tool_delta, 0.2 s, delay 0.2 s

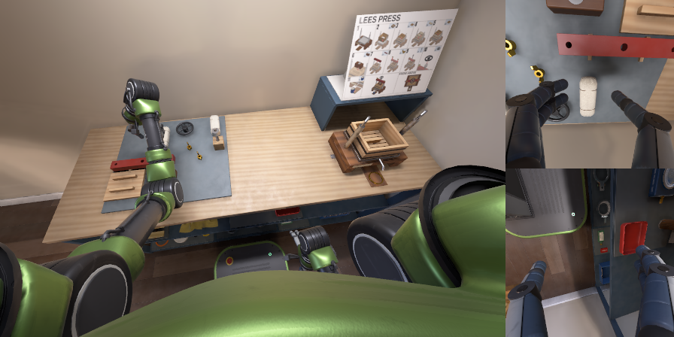R 196 822 61, -4 97 24, -15 -25 96, 126, tips 0 -75 146, 12 74 147, -12 74 147. L -446 581 498, -8 100 4, -99 -7 -9, 63, tips 0 41 145, 12 -39 147, -12 -39 147. Base. Head -9 60. Camera 1526, 0 87 50, 100 0 0

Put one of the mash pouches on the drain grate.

R500500500t500500500i500500500m500500500 L418508551508506494501t500500501i500500500m500500500
